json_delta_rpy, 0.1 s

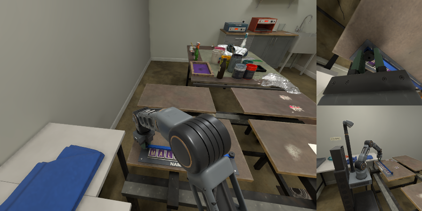R 445 312 46, 0 0 -100, 80 -60 0, 26. Base. Head 9 37. Camera 26 179 628, 78 12 -61, 15 -99 0

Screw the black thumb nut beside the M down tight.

{"arm": {"grip": 0.21}}
